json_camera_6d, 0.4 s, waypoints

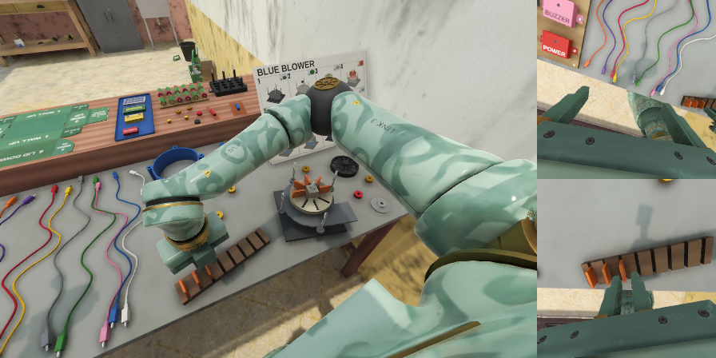R -133 177 450, 1 68 73, 78 -46 42, 16. L -488 113 208, 0 68 73, 86 -38 35, 110. Base. Head -31 47. Camera 522, 0 -68 -73
{"right": {"position": [-0.133, 0.177, 0.450], "rotation": [-0.627, -0.567, 0.534, 0.779, -0.462, 0.424], "gripper": 0.016}, "left": {"position": [-0.488, 0.113, 0.208], "rotation": [-0.516, -0.627, 0.584, 0.857, -0.377, 0.352], "gripper": 0.110}, "base": [0.000, 0.000, 0.000], "head": [-0.541, 0.821]}

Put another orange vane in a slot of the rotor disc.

{"right": {"position": [-0.139, 0.185, 0.453], "rotation": [-0.624, -0.573, 0.532, 0.782, -0.455, 0.427], "gripper": 0.016}, "left": {"position": [-0.488, 0.113, 0.208], "rotation": [-0.516, -0.627, 0.584, 0.857, -0.377, 0.351], "gripper": 0.110}, "base": [0.000, 0.000, 0.000], "head": [-0.539, 0.821]}
